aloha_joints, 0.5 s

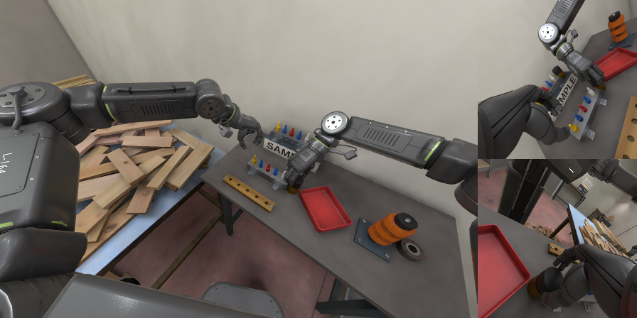R joints 92 38 -104 84 131 -76 -91, 485 -126 71, 0 0 -100, -60 80 0, 48, tips 13 9 104, 20 70 106, 5 70 106, -8 34 55, -18 33 50. L joints 104 42 -101 108 91 -44 13, 519 45 173, 5 -7 -100, -56 82 -8, 27, tips 13 -19 104, 20 -59 105, 6 -59 105, -8 -34 56, -18 -33 50. Torso joints 705. Base. Camera 133 14 515, 67 12 -73, 17 -98 0
[1.818, 0.729, -1.763, 1.877, 1.589, -0.776, 0.220, 0.34, 0.013, -0.019, 0.104, 0.020, -0.059, 0.105, 0.006, -0.059, 0.105, -0.008, -0.034, 0.056, -0.018, -0.033, 0.050, 1.613, 0.666, -1.814, 1.465, 2.290, -1.318, -1.588, 0.60, 0.013, 0.009, 0.104, 0.020, 0.070, 0.106, 0.005, 0.070, 0.106, -0.008, 0.034, 0.055, -0.018, 0.033, 0.050, 0.705, 0.000, 0.000, 0.000]

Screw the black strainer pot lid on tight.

[1.818, 0.730, -1.763, 1.877, 1.589, -0.775, 0.220, 0.34, 0.013, -0.019, 0.104, 0.020, -0.059, 0.105, 0.006, -0.059, 0.105, -0.008, -0.034, 0.056, -0.017, -0.033, 0.049, 1.613, 0.666, -1.814, 1.465, 2.289, -1.317, -1.587, 0.30, 0.013, 0.011, 0.104, 0.020, 0.059, 0.106, 0.005, 0.063, 0.106, -0.008, 0.034, 0.055, -0.018, 0.033, 0.050, 0.705, 0.000, 0.000, 0.000]
